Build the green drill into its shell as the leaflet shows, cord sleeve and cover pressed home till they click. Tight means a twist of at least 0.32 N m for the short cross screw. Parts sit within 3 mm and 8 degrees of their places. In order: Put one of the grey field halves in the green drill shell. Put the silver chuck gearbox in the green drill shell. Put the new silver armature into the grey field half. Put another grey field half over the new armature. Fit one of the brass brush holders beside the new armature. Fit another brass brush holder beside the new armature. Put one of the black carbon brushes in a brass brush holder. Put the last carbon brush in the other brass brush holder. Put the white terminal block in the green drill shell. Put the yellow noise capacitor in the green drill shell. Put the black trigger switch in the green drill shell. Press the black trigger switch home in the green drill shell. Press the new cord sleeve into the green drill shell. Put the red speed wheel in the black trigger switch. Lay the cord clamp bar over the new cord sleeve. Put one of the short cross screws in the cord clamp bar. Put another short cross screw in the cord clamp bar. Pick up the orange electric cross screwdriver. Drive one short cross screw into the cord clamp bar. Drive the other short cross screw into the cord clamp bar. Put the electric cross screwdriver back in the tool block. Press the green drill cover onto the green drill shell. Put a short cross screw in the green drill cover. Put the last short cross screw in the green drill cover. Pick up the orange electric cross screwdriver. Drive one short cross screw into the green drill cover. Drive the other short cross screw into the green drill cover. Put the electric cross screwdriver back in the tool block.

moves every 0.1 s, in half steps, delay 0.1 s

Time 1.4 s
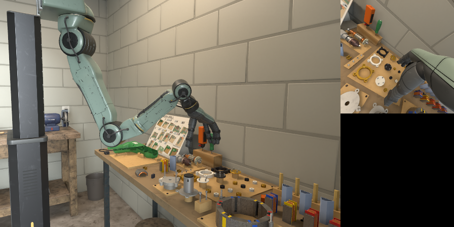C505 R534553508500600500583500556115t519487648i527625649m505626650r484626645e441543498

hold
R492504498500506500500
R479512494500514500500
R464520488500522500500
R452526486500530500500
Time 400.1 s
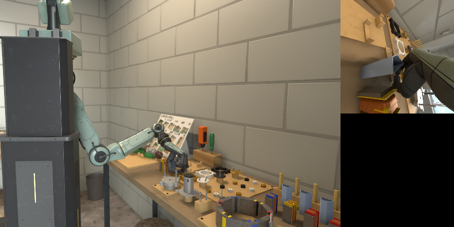C505 R510604551495591458597494475000t522542629i525564631m508553582r487549574e410577541

R492438509500498500500
R480422518500494500500
R457430538500488500500
R435448558500480500500
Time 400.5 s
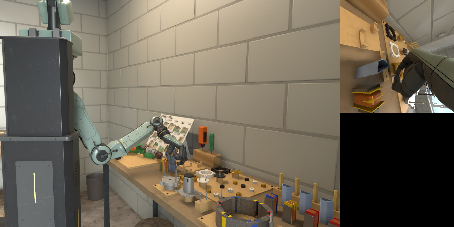C505 R508591553496591458597494477000t522542629i525564631m508553582r487549574e412576543

R425462568498478500500
R422466572498478502500
R421474573500476502500
R419482573500476502500
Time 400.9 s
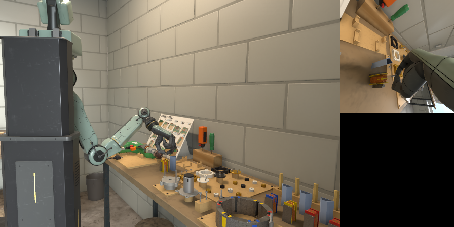C505 R493582567503590457599493493000t522543629i525564631m508553582r487549574e404578546

R417490573500476502500
R417496575502476502500
R417504575502476502500
R419508575500476502500
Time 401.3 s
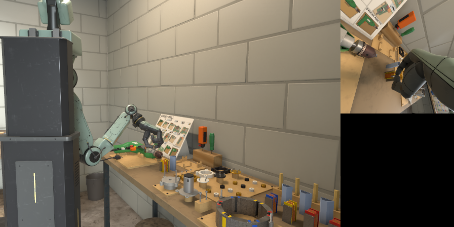C505 R476579583511590459599493512000t522543629i525564631m508553582r487549574e396580547

R419510575500476502500
R417510575502476502500
R417508573502476502500
R419508573500476502500
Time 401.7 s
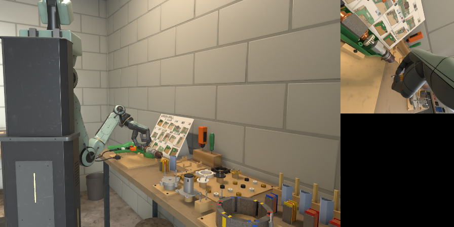C505 R458580599518590461595493530000t522543629i525564631m508553582r487549574e388581548

R419510575500476502500
R417510575502476500500
R417510575502474500500
R417510575502474502500
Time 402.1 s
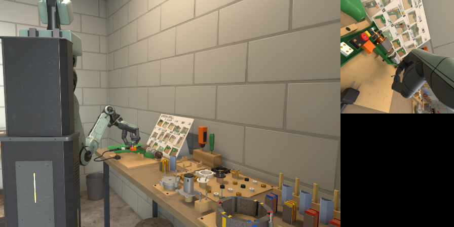C505 R440582615525590465588493547000t522543629i525564631m508553582r487549574e382581551

R419508575502476502500
R419510573502476502500
R422510570502476502500
R432508561502478502500
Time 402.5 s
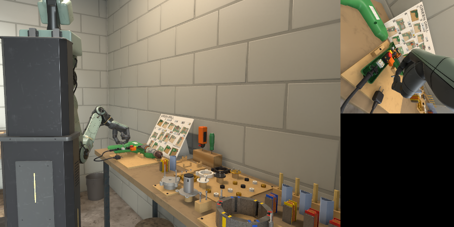C505 R423584632531590470578494562000t522543629i525564631m508553582r487549574e377580555

R455514542500486500500
R477520522500494500500
R492514509
R498506502502498502500
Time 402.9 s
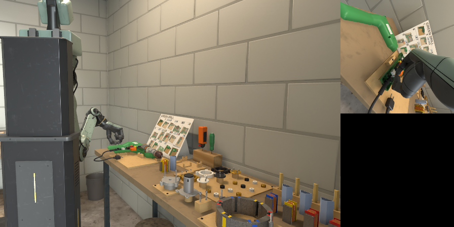C505 R412587641534590473571494570000t523543629i525564631m508553582r487549574e374579558

hold
hold
hold
hold
hold
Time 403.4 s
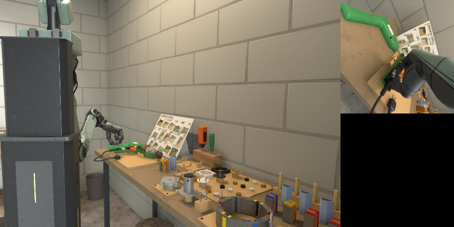C505 R412588642534591474570494571000t522543629i525564631m508553582r487549574e374579558

R502504498501498494500
R504510499504496491500
R502512500504498493500
R500510500
